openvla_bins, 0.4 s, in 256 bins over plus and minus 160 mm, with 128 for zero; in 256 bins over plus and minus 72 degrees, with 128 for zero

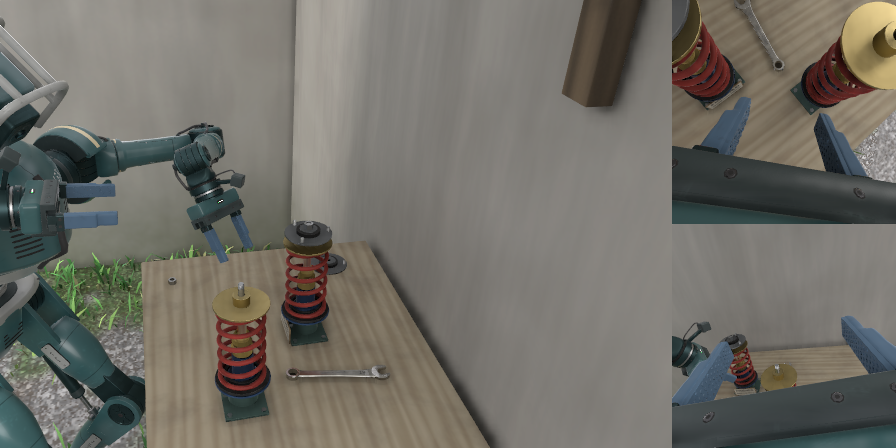R -357 -32 1003, 94 -5 34, 33 39 -86, 110. L -215 54 1361, 40 90 14, -58 37 -73, 65. Base. Camera 1005, 6 -87 -49

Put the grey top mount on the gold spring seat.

128 128 128 128 128 128 255 142 122 203 131 115 124 152 128 128 128
